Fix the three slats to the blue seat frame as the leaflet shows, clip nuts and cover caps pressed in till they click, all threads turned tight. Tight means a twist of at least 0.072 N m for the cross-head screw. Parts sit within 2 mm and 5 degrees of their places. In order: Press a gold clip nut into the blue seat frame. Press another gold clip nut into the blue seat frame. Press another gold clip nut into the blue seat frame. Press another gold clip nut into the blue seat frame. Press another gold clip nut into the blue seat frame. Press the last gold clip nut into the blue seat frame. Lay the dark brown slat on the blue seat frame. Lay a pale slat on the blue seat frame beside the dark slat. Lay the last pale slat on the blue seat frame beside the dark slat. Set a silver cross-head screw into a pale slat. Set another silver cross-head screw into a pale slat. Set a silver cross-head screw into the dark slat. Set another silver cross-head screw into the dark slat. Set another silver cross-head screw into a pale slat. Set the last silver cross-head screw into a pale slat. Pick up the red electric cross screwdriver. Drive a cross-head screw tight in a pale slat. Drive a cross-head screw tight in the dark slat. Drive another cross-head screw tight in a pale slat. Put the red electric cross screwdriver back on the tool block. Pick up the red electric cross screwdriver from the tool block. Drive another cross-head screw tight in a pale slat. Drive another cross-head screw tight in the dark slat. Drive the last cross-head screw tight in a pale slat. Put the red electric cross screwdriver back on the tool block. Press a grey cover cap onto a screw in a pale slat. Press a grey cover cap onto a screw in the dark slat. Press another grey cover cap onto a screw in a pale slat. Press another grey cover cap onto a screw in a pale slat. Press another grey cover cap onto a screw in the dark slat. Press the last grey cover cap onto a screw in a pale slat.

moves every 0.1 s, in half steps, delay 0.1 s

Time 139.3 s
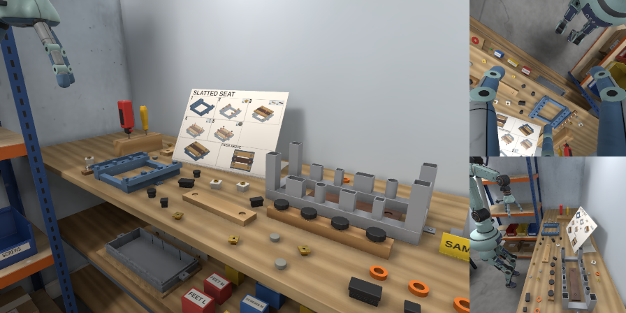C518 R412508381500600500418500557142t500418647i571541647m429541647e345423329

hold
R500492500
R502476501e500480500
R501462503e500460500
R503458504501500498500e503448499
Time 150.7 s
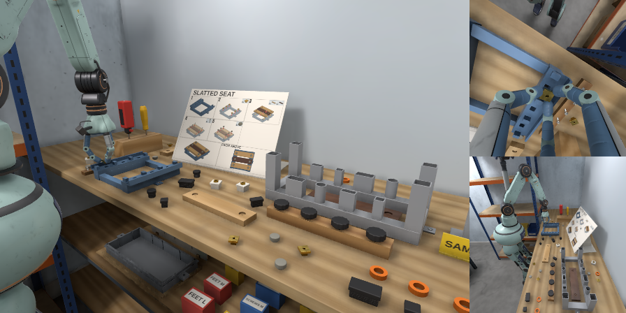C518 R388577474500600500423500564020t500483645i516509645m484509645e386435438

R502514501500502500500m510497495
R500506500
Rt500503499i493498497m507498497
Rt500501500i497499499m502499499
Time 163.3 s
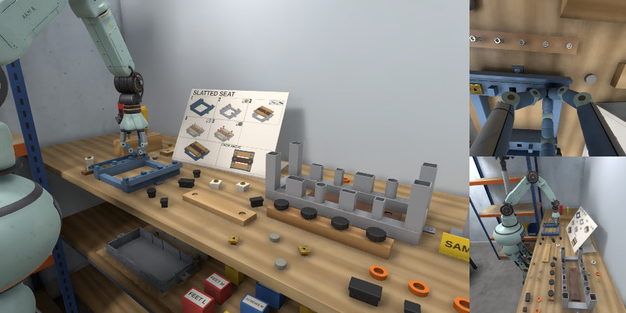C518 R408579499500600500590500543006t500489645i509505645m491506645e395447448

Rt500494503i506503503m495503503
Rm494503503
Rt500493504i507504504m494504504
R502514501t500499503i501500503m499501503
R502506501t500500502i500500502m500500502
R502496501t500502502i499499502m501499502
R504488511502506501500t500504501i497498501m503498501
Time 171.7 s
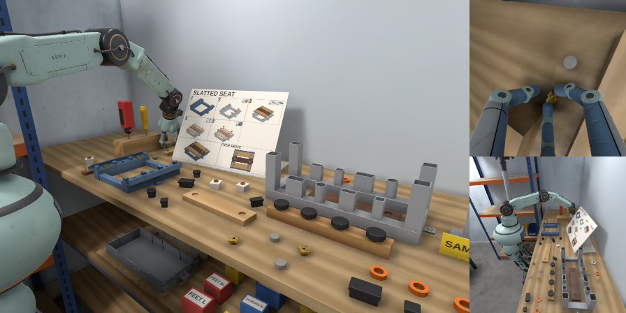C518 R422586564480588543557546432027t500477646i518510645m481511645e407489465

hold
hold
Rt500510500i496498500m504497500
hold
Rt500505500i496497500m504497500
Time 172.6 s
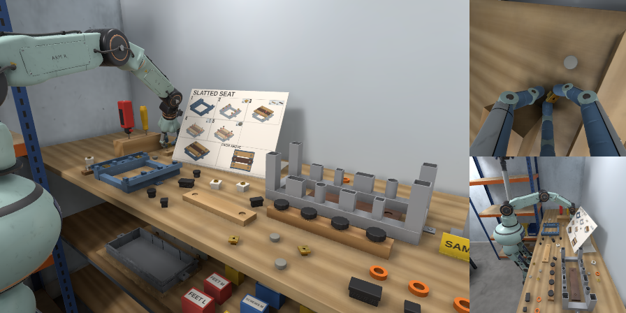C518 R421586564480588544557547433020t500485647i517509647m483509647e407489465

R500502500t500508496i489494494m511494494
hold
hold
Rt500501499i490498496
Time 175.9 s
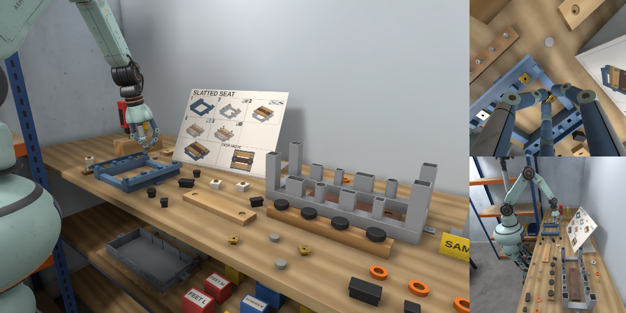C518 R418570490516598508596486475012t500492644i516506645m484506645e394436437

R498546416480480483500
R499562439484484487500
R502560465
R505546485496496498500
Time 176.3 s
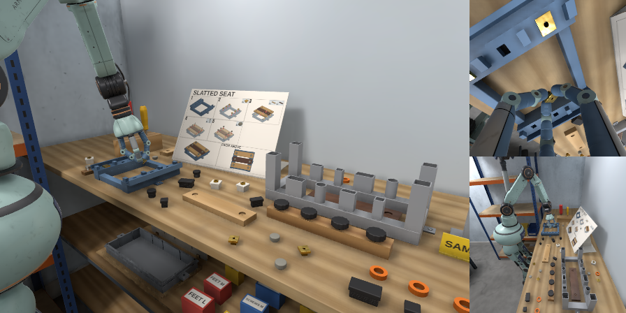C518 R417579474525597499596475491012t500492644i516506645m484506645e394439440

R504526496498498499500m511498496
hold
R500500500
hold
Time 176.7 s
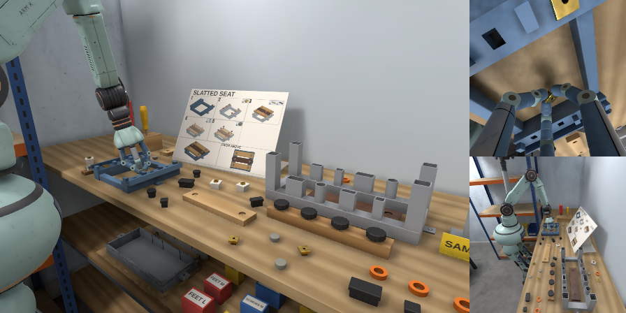C518 R418585472526597498596474493012t500492644i516506645m484506645e395443444

hold
R500504500
R500508500
R500510500
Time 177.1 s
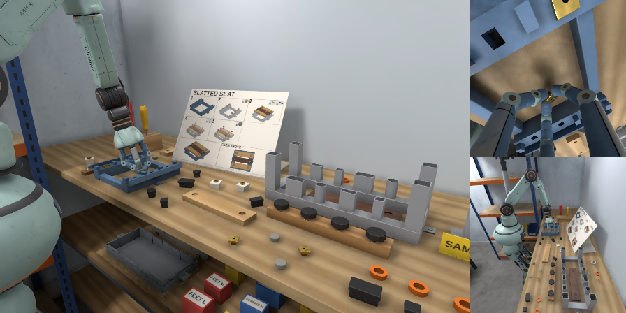C518 R418586472526597498596474493012t500492644i516506645m484506646e396444445

R500508500
hold
Ri492499497m508499497
Rt500501500i497500499m503499499
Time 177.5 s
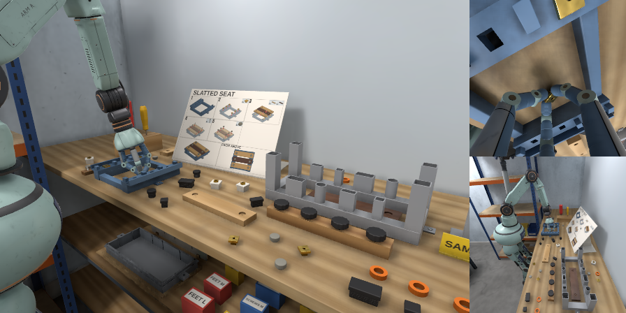C518 R418587472526597498596474493012t500492644i516506645m484506646e396444445

Rt500499500i501501500m499501500
Rt500496500i503502500m497502500
Rt500494500i504502500m496503500
Rt500488501i507506500m493506500
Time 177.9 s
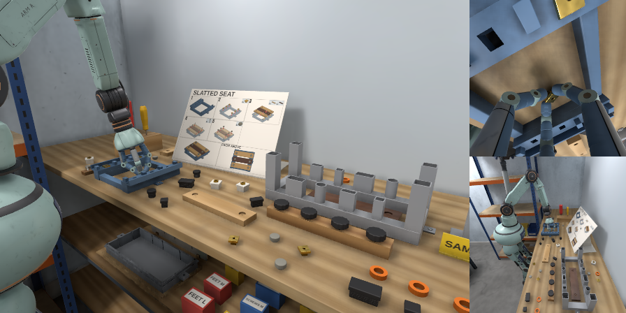C518 R418587472526597498596474493019t500488644i518507646m481508646e396444445

Rt500489502i504505501m496504501
Rt500491502i502504501m499503501
Rt500494502
R500500500t500494502
R500498500t500493503
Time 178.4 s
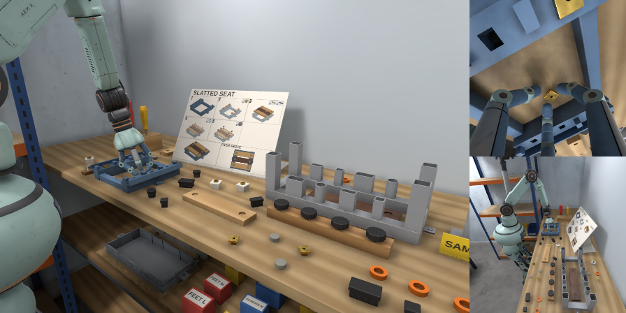C518 R418587472526597498596474493032t500480645i522512646m478512647e396444445

R500498500t500493503
R500494500t500493502
R500482500500504500500
R500470500503508504500
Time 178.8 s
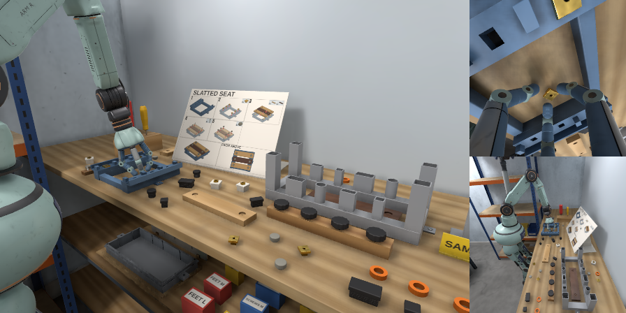C518 R418586472526597498596474493036t500473647i522512647m478512647e395443444

R502472501505516507500t500502500
R504482500505526512500t500504499
R504490500506530514500
R503492499506530514500
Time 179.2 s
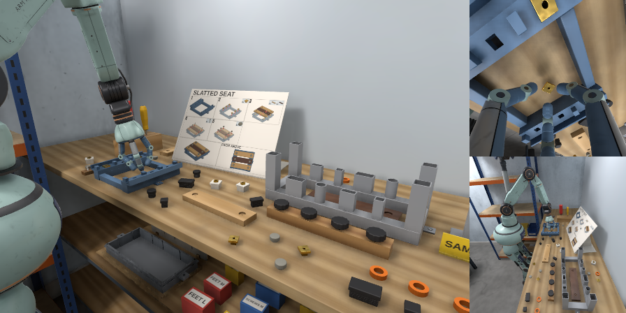C518 R419581472521598498596479480036t500473647i522512647m478512647e396440440

R504492500506532514500
R504492500504532513500
R504492500504532513500
R502492501503530515500
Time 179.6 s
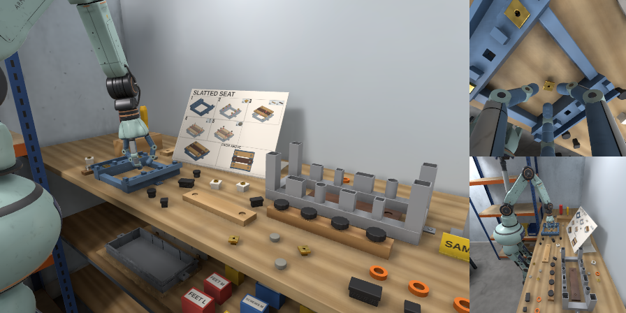C518 R419579472509600499589491455034t500475647i522512647m478512647e400438437

R503492499502528514500
R503494499501524512500
R502496501502514505500
hold
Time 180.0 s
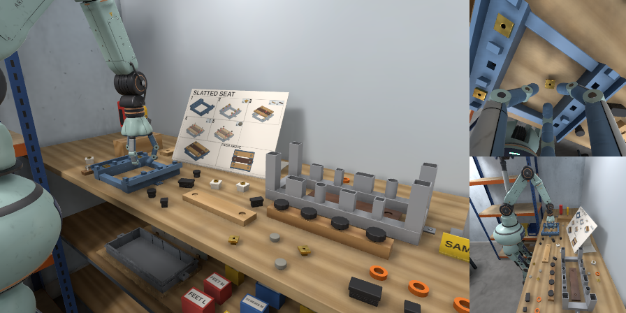C518 R420577472501600499580499440034t500475647i522512647m478512647e402438435

hold
hold
R504514500500504500500
R508530502500508500500
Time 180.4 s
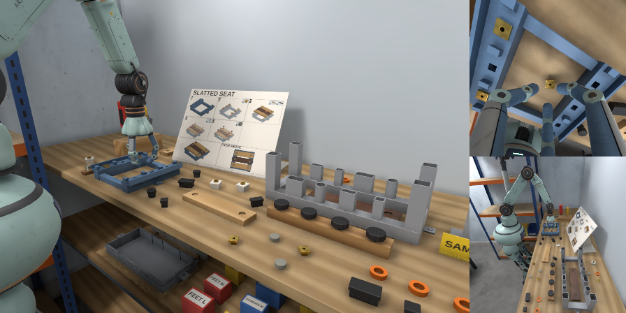C518 R420577472500600500579500438034t500475647i522512647m478512647e402438435

R508540502500508500500
R506540501500506500500
R504532502500504500500
R502520501
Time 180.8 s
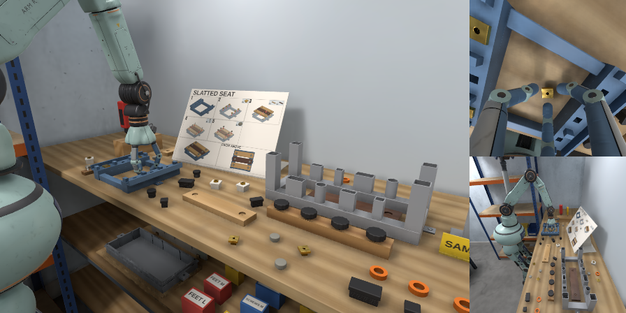C518 R421586473500600500575500434034t500475647i522512647m478512647e406444440

hold
R500502500
Rt500506500i495497500m506497500
Rt500512500i490494500m510494500
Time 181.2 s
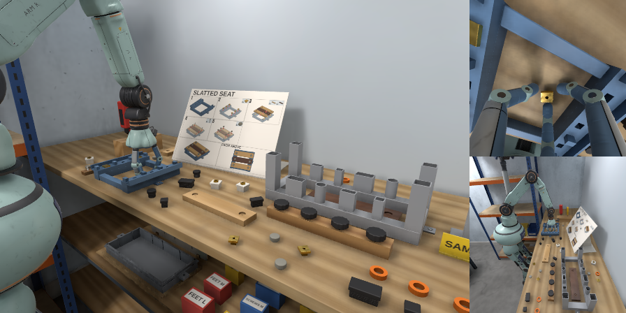C518 R422587473500600500575500434034t500475647i522512647m479512647e406445441

Rt500507500i494497500m505497500
Rt500504498i494497497m506496497
Rt500505496i491495494m509495494
Rt500508496i489494494m512494494
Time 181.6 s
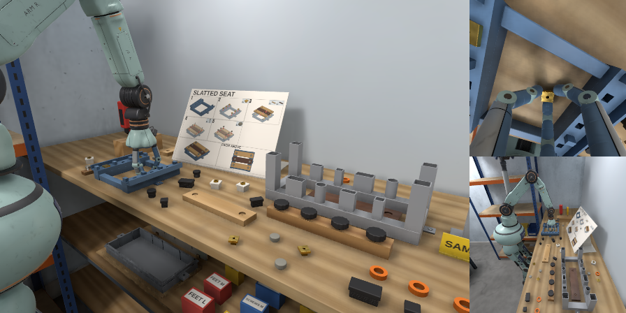C518 R422587473500600500575500434021t500482646i517509646m484508647e406445441

Ri490494495m510495495
hold
Rm509496496
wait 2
R500484500
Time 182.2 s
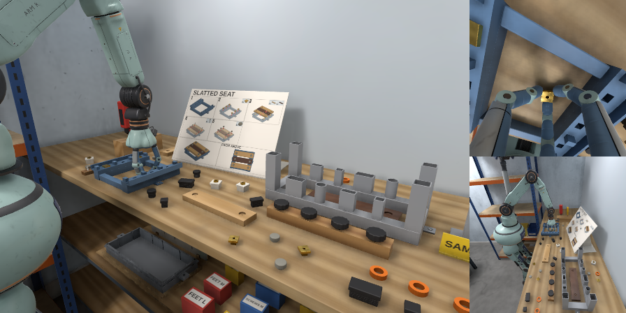C518 R422587473500600500575500434019t500483646i516509646m485508646e406445441

R496468503500496500500
R485458508500478500500
R470458516500460500500i491493496
R455464527500440500500
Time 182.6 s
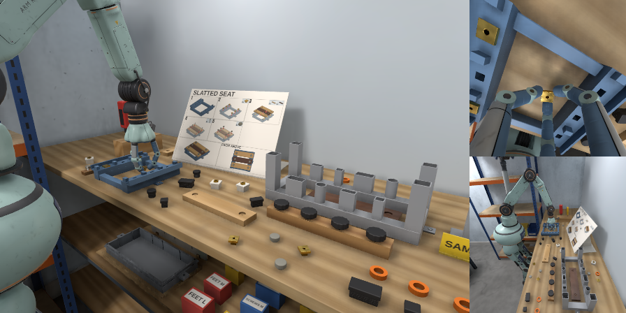C518 R420582474500600500579500439019t500483646i516509646m485508646e404441438

R445474533499426502500
R440480535499420502500
R440484535500418500500
R443488532500424500500
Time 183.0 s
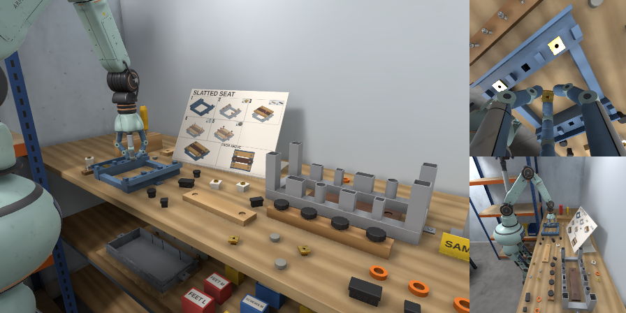C518 R407575481500600500600500494019t500483646i517509646m486508646e394437438

R454494528500438500500i490493494m508496496
R470504519499458502500
R482512509499476502500
R491510504502490501500
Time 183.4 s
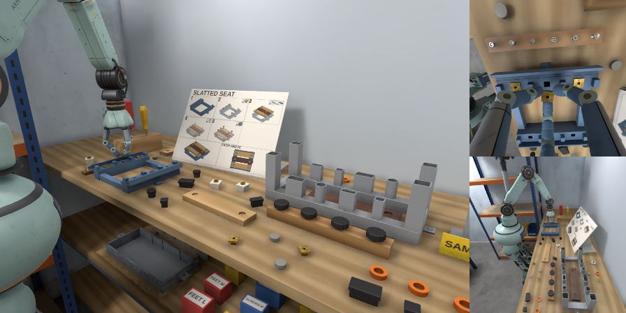C518 R399574486501600499595500532019t500482646i517509646m486508646e390438440

hold
hold
hold
R503512499500488500500
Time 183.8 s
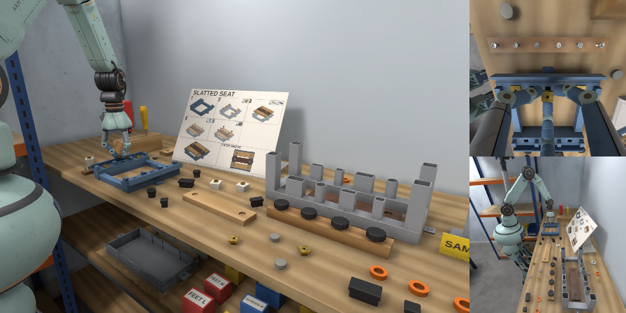C518 R398575487500600500593500537019t500482646i517509646m486508646e390439441

R504524500500480500500
R502524501500484500500
R500516500
R500508500
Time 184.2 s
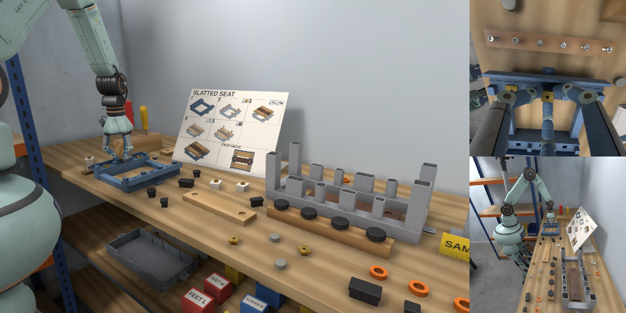C518 R399579487500600500589500546019t500482646i517509646m486508646e391441443

Rt500505497i493494496m506497497
Rt500502499i497498499m502499499
Rt500499500i501500500m499500500
Rt500497500i503502500m497502500
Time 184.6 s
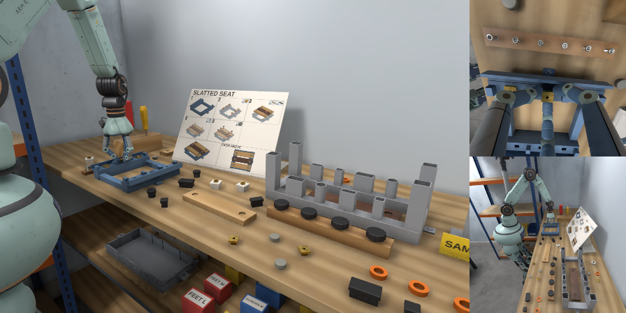C518 R399580487500600500589500546020t500482646i517509646m485508646e391441444

Rt500496500i504502500m497502500
Rm497502500
Rt500497501
Rt500496501i503502501
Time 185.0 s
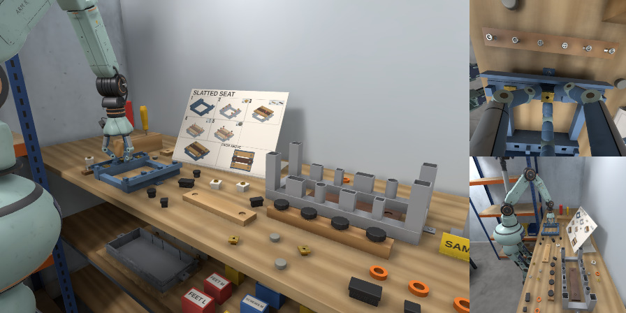C518 R399580487500600500589500546025t500480645i519510645m482510646e391441444

hold
R500502500t500496502
R500500500t500496502i503502502
R498498499t500495502i503503502
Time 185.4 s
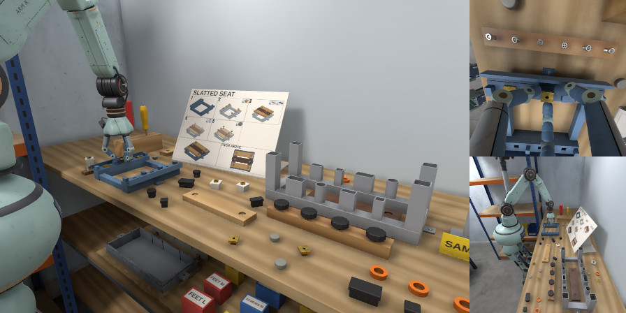C518 R399580487500600500589500546027t500479645i520510645m482510646e391441444

R498494499t500501502i498500502m503499501
R498488499t500503501i492496501
R501482498t500504501i495498500m503498501
R503486499t500506499i494497499m504497500
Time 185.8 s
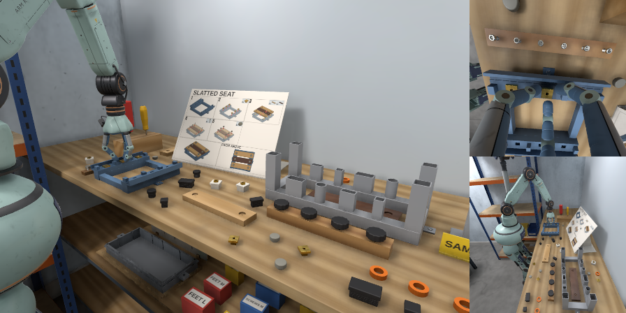C518 R398578487500600500589500546024t500480647i518510647m484510647e391441443

R503494499t500504499i496498498m503498499
Rt500506497i492495496m508496496
Rt500501499i498499499m502499499
R500502500t500503499i496498498m505497498
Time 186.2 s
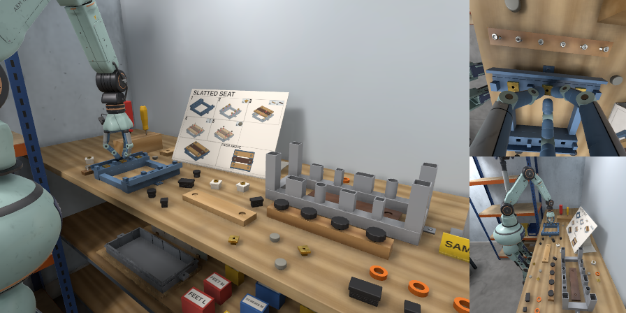C518 R399576487500600500589500546009t500487645i511506644m490506645e391439442

Rt500505498i494497497m506496497
R500502500t500506497i493496496m508495496
R500504500t500496502i505503503m496502503
R500506500t500497502i502501502m498502502
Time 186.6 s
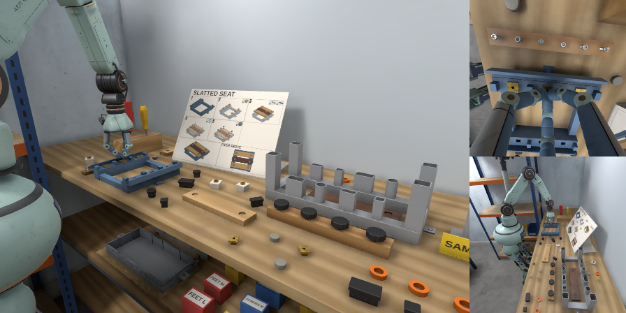C518 R399577487500600500589500546000t500490643i507504643m494503643e391440442

R500508500t500495503i506503503m495504503
R500512500t500499501i502501501m497502501
R500516500i502501502
R500518500m497502502
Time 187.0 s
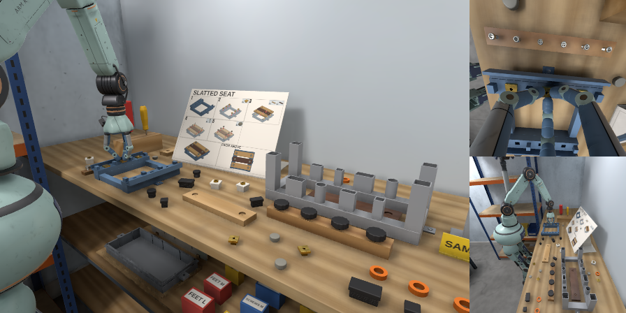C518 R399578487501600500589499546010t500486646i511506645m490506645e391441443

R498522499i502502502
R498522499m496502503
Ri503503503m496503503
hold
Rt500499501i504504504m495504504
Rt500492501i511508504m488508504
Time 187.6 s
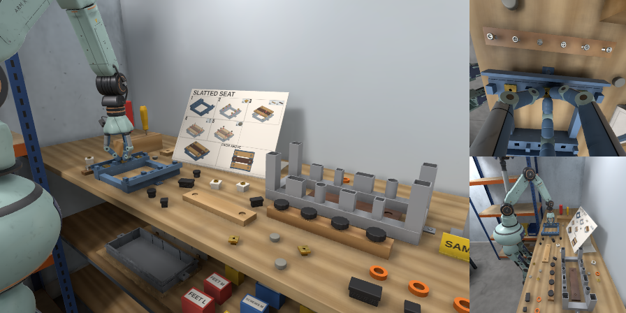C518 R399579487501600501589499546010t500486646i511506645m490506645e391441443

R500510500t500486501i516511504m483511504
R501498498t500485501i518512504m481512504
R504480496t500492500i520512504m486508502
R510466485t500494501i508504501m499500499
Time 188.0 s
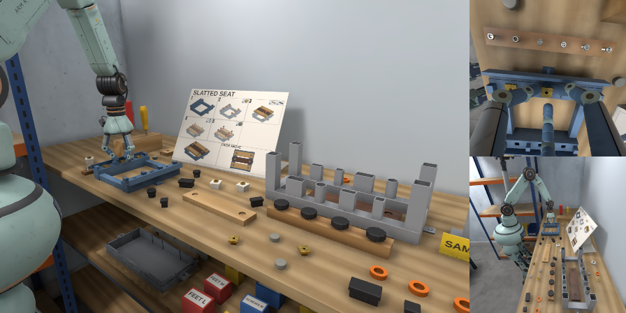C518 R399577486500600500589500546043t500473647i526516648m473516648e391440442

R528470467t500499500i498498499m505497498
R547484447500502500500t500502500i494496499m505496499
R566494428500504500500t500503500i494496499
R580496413
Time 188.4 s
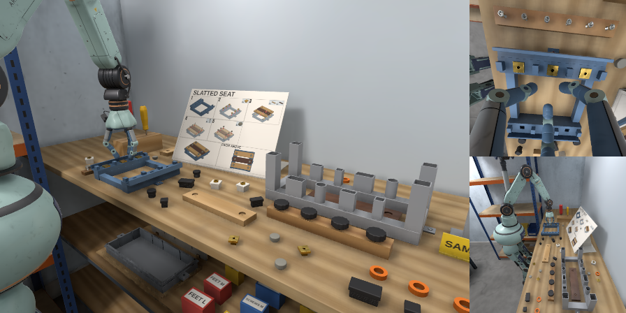C518 R409573475500600500589500545037t500474647i524514647m477513647e395434434

R585498407498502499500
R585500402498504499500
R585502402
R587500403500504500500
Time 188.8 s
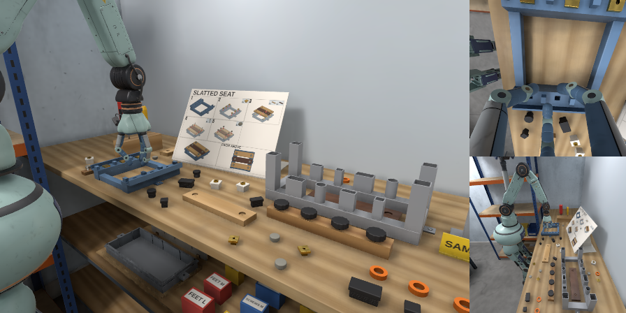C518 R424572457500600500590500543035t500475647i522513647m478512647e403432426

R587500403
R586500405498502499500
R586502405498504499500
R587502403
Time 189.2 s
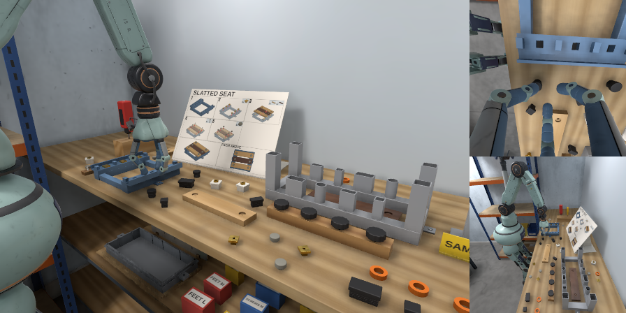C518 R445572434500600501591500541035t500475647i522513647m478512647e415430413

R587500403498504499500
R586500405
R589500404498502499500
R587502403498504499500
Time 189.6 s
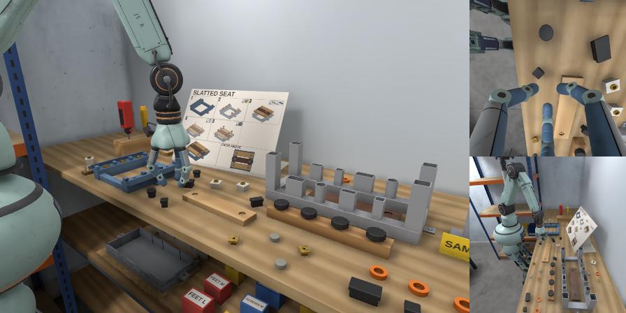C518 R461572416500600501592500539035t500475647i522513647m478512647e422432405

R588502401
R587500403498502499500
R589500404499504497500
R586502405
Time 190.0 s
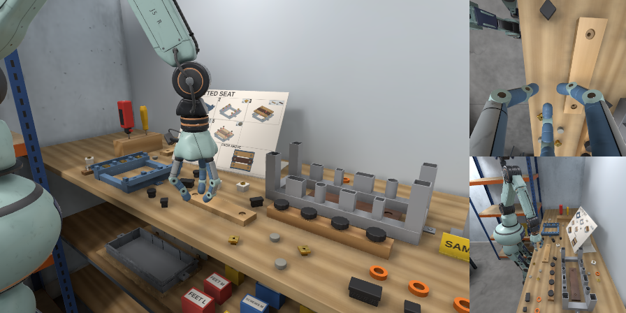C518 R482572392500600501593500536035t500475647i522513647m478512647e434437391

R580506413498502499500
R569514425498502499500
R548522450
R524526474
